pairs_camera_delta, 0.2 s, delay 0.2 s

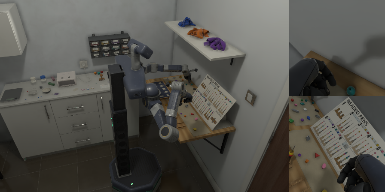R 279 59 1567, 0 82 57, 69 -41 59, 12, tips 18 28 106, 17 66 108, 6 43 74, -10 40 66, -21 39 60. L 470 -148 2245, 23 83 50, -25 55 -80, 17, tips 18 -25 107, 17 -69 108, 7 -43 74, -10 -40 66, -21 -39 60. Base. Camera 2062, 0 -82 -57

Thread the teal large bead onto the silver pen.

R: position x=+0 y=+0 z=+0 grip=-1 index index_x=+0 index_y=-1 index_z=+0 middle middle_x=+0 middle_y=+0 middle_z=-1 ring ring_x=+0 ring_y=+0 ring_z=+0 little little_x=+0 little_y=+0 little_z=+0 | L: position x=+4 y=+12 z=+17 rotation rx=+0.1 ry=-0.4 rz=-0.7 grip=+1 thumb thumb_x=+0 thumb_y=+0 thumb_z=+1 middle middle_x=+0 middle_y=+0 middle_z=-1 ring ring_x=+0 ring_y=+0 ring_z=+0 little little_x=+0 little_y=+0 little_z=+0
